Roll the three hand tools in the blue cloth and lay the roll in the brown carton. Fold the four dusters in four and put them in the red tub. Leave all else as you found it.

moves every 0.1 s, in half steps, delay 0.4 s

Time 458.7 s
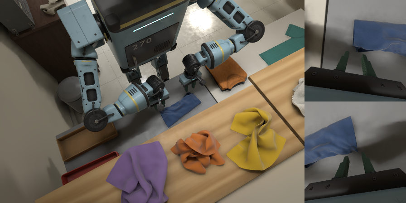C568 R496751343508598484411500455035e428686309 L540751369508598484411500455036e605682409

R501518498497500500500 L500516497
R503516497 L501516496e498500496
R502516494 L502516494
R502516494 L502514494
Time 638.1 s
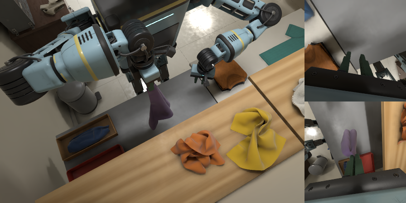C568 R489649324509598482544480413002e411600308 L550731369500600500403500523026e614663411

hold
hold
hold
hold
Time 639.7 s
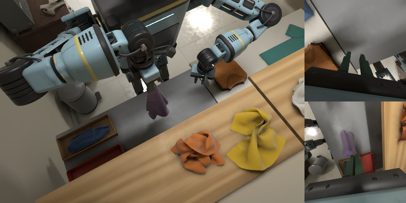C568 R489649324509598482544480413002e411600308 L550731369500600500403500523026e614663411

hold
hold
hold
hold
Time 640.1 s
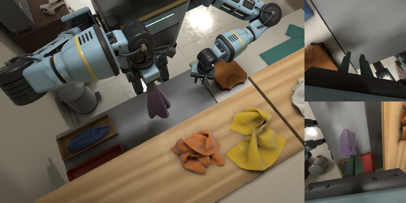C568 R489649324509598482544480413002e411600308 L550731369500600500403500523026e614663411

hold
hold
hold
hold
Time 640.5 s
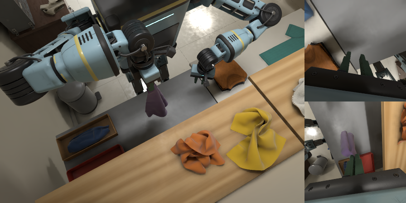C568 R489649324509598482544480413002e411600308 L550731369500600500403500523026e614663411

hold
hold
hold
hold
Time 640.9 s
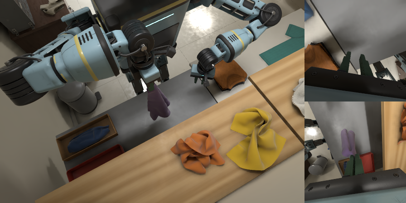C568 R489649324509598482544480413002e411600308 L550731369500600500403500523026e614663411

hold
hold
hold
hold
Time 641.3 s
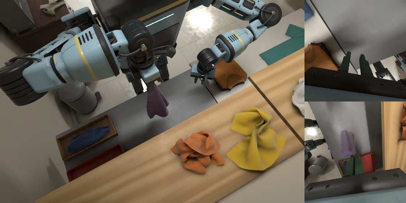C568 R489649324509598482544480413002e411600308 L550731369500600500403500523026e614663411

hold
hold
hold
hold
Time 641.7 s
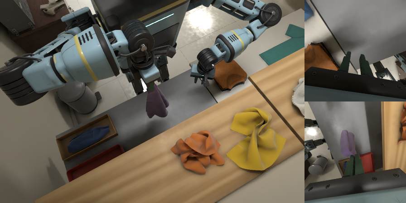C568 R489649324509598482544480413002e411600308 L550731369500600500403500523026e614663411

hold
hold
hold
hold
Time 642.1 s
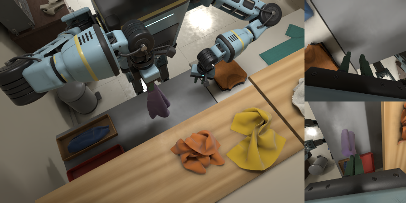C568 R489649324509598482544480413002e411600308 L550731369500600500403500523026e614663411

hold
hold
hold
hold
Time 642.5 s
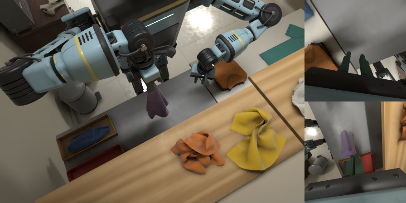C568 R489649324509598482544480413002e411600308 L550731369500600500403500523026e614663411

hold
hold
hold
hold
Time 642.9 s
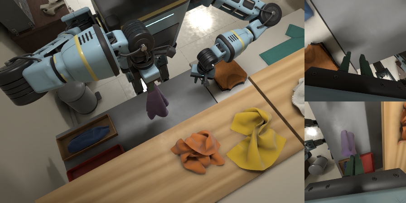C568 R489649324509598482544480413002e411600308 L550731369500600500403500523026e614663411

hold
hold
hold
hold
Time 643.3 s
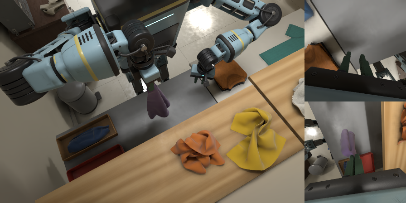C568 R489649324509598482544480413002e411600308 L550731369500600500403500523026e614663411

hold
hold
hold
hold
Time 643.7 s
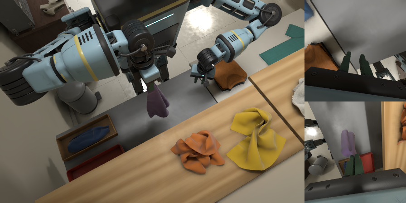C568 R489649324509598482544480413002e411600308 L550731369500600500403500523026e614663411

hold
hold
hold
hold
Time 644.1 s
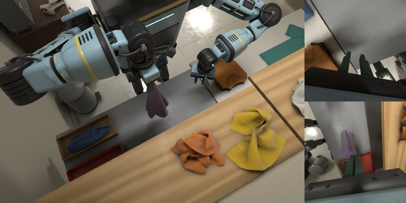C568 R489649324509598482544480413002e411600308 L550731369500600500403500523026e614663411

hold
hold
hold
hold
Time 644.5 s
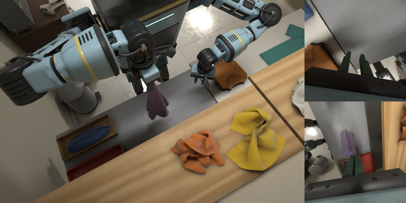C568 R489649324509598482544480413002e411600308 L550731369500600500403500523026e614663411

hold
hold
hold
hold
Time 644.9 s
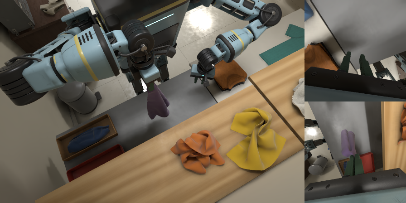C568 R489649324509598482544480413002e411600308 L550731369500600500403500523026e614663411

hold
hold
hold
hold
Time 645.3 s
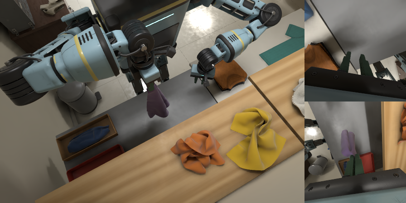C568 R489649324509598482544480413002e411600308 L550731369500600500403500523026e614663411

hold
hold
hold
hold
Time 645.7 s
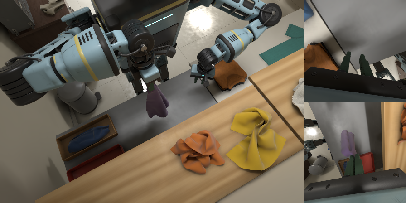C568 R489649324509598482544480413002e411600308 L550731369500600500403500523026e614663411

hold
hold
hold
hold
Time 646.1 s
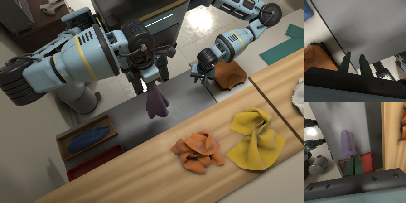C568 R489649324509598482544480413002e411600308 L550731369500600500403500523026e614663411

hold
R500500500500502500500 L500500500500500500514
R500502500501510498500 L501498493496504502500
R500504500503520497500 L502498486490506502500
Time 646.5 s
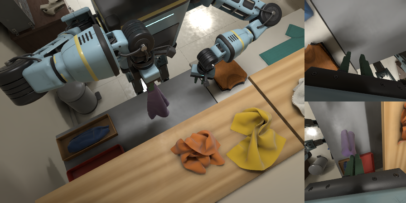C568 R489649324509598482544480413002e411600308 L550731369500600500403500523026e614663411

R502504501504524498500 L501498483489508504500
R502504501504524498500 L500498484489508504500
R502504501504524495500 L500498484489506504500
R500504500504524495500 L499498483488506505500e501492517
R500504500504524498500 L499498483488508505500
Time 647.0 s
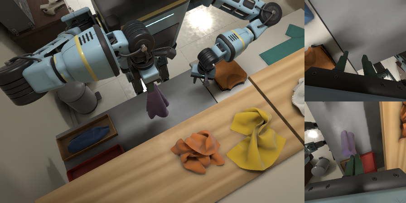C568 R489650324508598482537481409002e411600308 L550731368499600496403500525040e615663412

R502504501504524498500 L499496483487508503500
R503510500505526497500 L497500487489508504500
R503504500504526495500 L497496485488508505500
R502504501504524498500 L496496486488506505500
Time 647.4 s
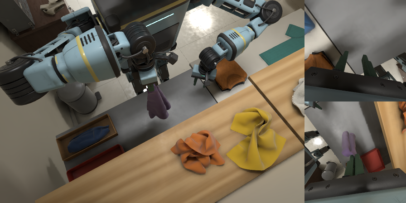C568 R489651324508598484522483404002e412599308 L550730365496599489404499530040e615662414

R500504503504524498500 L493496486489506504500
R502504501504524498500 L493496486489508504500
R502504501504524498500 L493496486486508504500
R502504501504524498500 L492496488488506505500
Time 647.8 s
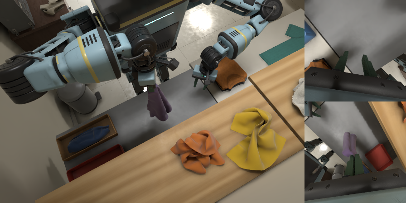C568 R490652324507599486500486401002e412599309 L550730361491597479407499536040e616662417

R502504501503524497500 L492494488486506507500
R503504500503524497500 L492494488486506507500
R503504500504524498500 L489496488486506507500
R502504501504524498500 L487496487486506507500
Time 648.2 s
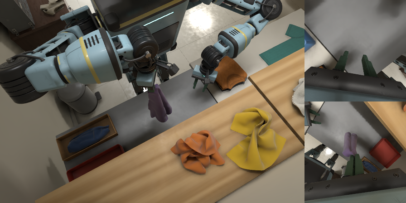C568 R490653324505599488481489402002e413598309 L548729358487595471409500541040e616662419

R502506501503524500500 L487494487488506508500
R502506501503526500500e503488505 L486492486487506510500
R502504501504526498500 L485494487485506508500
R503502503504524498500 L486494488486506507500
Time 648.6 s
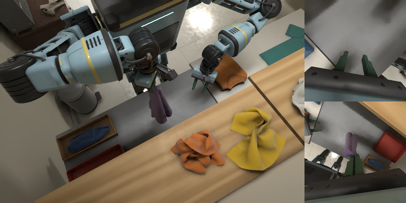C568 R491654325505599489466491406002e413598309 L547728355482591463411500545040e617663422

R502504501503524500500 L485494487486506507500
R503506500503524500500 L485494487487506510500
R503506500503524497500 L483494489487506510500
R503504503503524497500 L483492489486506507500
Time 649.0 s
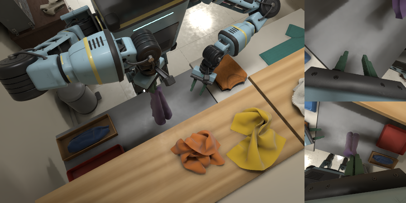C568 R491655325504600491446495416002e414597310 L543726352473585454413499550040e617665425

R502502501503524500500 L482494487486506507500
R502504501503524500500 L482492487485506508500
R503504500503526500500 L483492489487504510500
R502504501503524500500 L484492491488502508500
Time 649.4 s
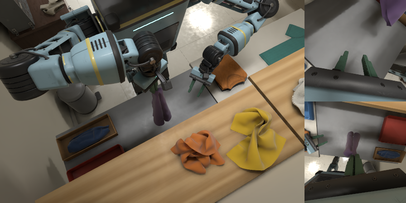C568 R491656325503600493433496426002e415596310 L540725350467579448415499553040e617666427

R502502501503524500500e505490507 L482492493488500508500
R502502501503524500500 L482492493487500510500
R502504501503524500500 L482492493487500510500
R502506501503524500500 L482492493487500510500
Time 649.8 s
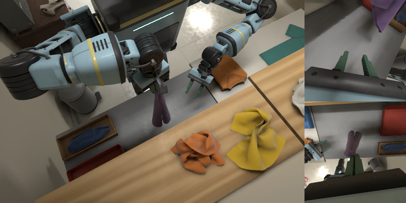C568 R492657325502600494419498442002e416596310 L536723347459570441418500557040e616669428

R503502500503526500500 L480490493487500510500
R502502501502526501500 L480490496488500508500
R502504501502524501500 L480490496488500508500
R502502501503524500500 L480490496487500510500
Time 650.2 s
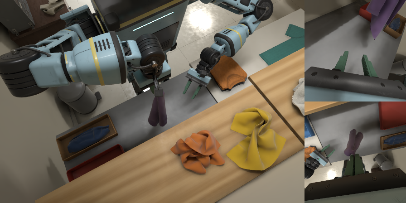C568 R492658326501600496409500457002e416594311 L532722345455561435418500557040e615673430

R502502501503524500500 L480490496487500510500
R503502500503524500500e503492505 L480490496487500510500
R504502501503524500500 L478490498487500510500
R503502503502526501500 L477490499488500508500e484526510
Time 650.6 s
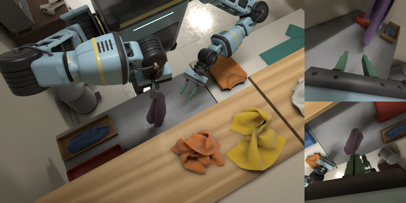C568 R493658326500600497403500476002e417593311 L528719344451552430418500557040e612678432

R502502501502524501500 L480490499488500508500e485524508
R500502500503514500500 L487494500
hold
hold
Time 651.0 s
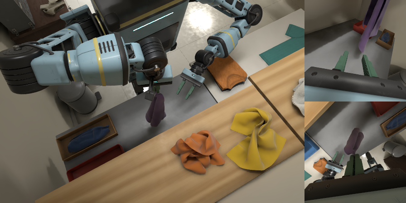C568 R493659326500600500400500494002e418592312 L523717343447540425418500558040e609684435

hold
L500500500
hold
hold
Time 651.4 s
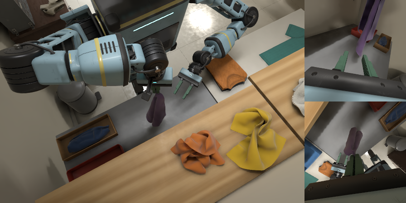C568 R493659326500600501400500506002e418592312 L520716343446534423418500558040e607687436

hold
hold
hold
hold
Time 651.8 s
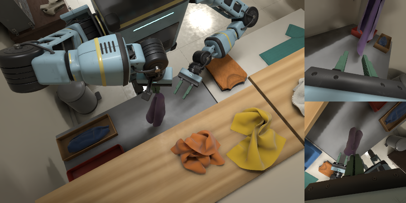C568 R494659326500600501400500505002e418592312 L520716343446534423418500558040e607687436

hold
hold
hold
hold
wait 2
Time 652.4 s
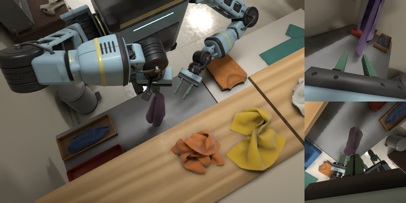C568 R493659326500600501400500505002e418592312 L520716343446534423418500558040e607687436

hold
hold
hold
hold
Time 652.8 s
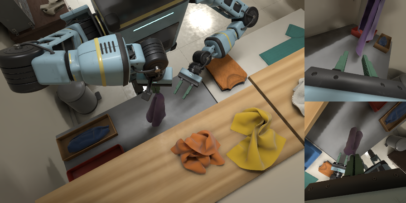C568 R493659326500600501400500505002e418592312 L520716343446534423418500558040e607687436

hold
hold
L499492489500504500500
L496484476500510500500
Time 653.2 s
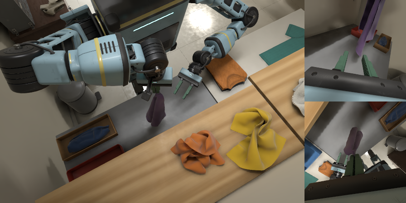C568 R493659326500600501400500505002e418592312 L520716343446534423418500558040e607687436

L495482472500514500500
L493484474500514500500
L491486474500512500500
L489486475500512500500
L488488477500512500500
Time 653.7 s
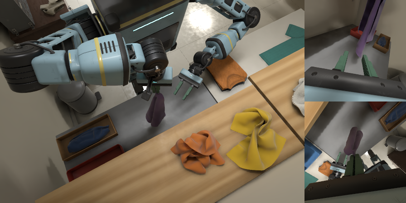C568 R493659326500600501400500505002e418592312 L520714341443534425420500561040e608685432

L487488476500512500500
L487490476500512500500
L484490476500512500500
L482492477500512500500
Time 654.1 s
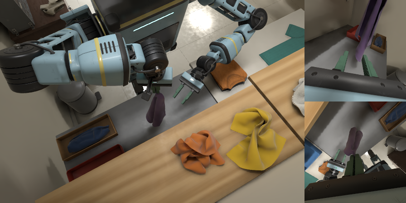C568 R493659326500600501400500505002e418592312 L518711335436534431427500568040e611678422

L480492478500510500500
L478494476501510498500
L478496479501510498500
L487496487500506500500
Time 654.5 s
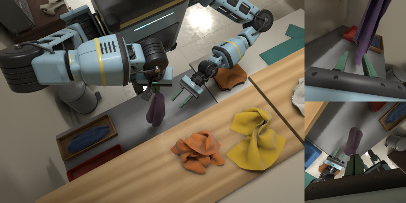C568 R494659326500600501400500505002e418592312 L515708329430534437433500574040e611672412

hold
hold
hold
hold
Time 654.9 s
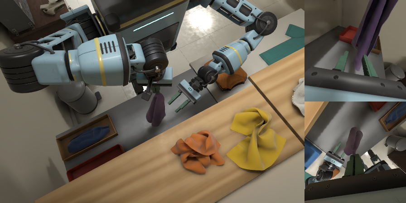C568 R493659326500600501400500505002e418592312 L510707324425535443439500579040e609666401

hold
hold
hold
hold
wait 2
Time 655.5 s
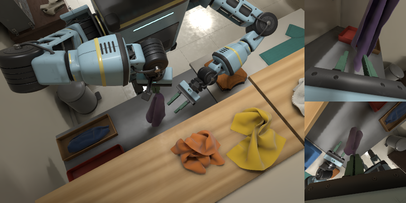C568 R494659326500600501400500505002e418592312 L509707324425534444440500580040e609665401

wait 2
L491504492
L483508486
L479508485
L480508483
L479508485
L480508486
L480508486
